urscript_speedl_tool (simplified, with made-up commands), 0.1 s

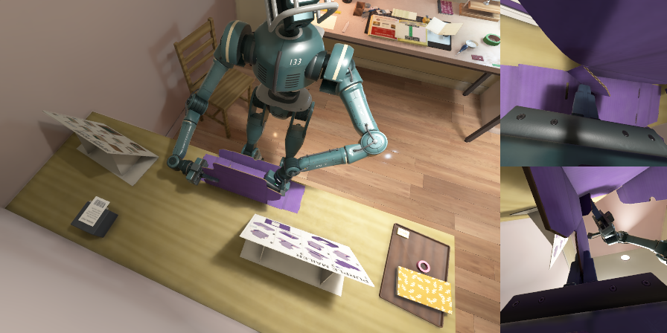R -159 886 393, 93 -1 -38, 38 0 93, 3. L 50 977 356, -50 83 -24, -82 -37 43, 0. Base. Camera 1007, -2 89 45, 100 2 0

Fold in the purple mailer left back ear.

right: speedl(in_tool([0.000, 0.000, 0.000, 0.00, 0.00, 0.00]), a=5)
right: rq_move(254)
left: speedl(in_tool([0.065, 0.041, 0.055, 0.08, 0.00, -0.04]), a=5)
left: rq_move(254)
set_base([0.000, 0.000, 0.00])
